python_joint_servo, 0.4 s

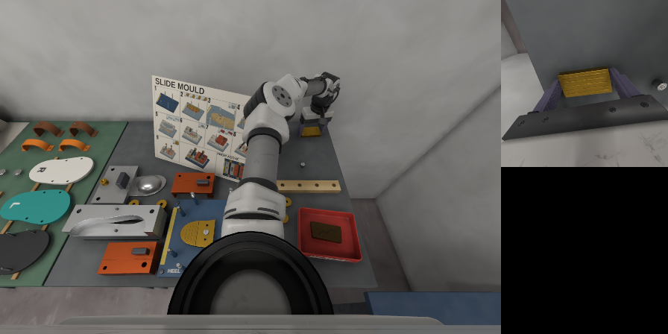R joints 2 96 123 50 -117 -70 -54, 868 -259 -3, 1 0 -100, -16 99 0, 88. Torso joints 648. Base. Head 0 54. Camera 243 0 609, 58 0 -81, 0 -100 0
arm.servo_j([0.029, 1.678, 2.140, 0.866, -2.035, -1.221, -0.940])
arm.gripper.move(0.088)
torso.move(0.648)
base.move(0.000, 0.000, 0.000)
head.move(0.001, 0.949)

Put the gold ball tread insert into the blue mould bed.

arm.servo_j([0.006, 1.742, 2.096, 0.906, -2.037, -1.278, -0.957])
arm.gripper.move(0.078)
head.move(-0.001, 0.948)
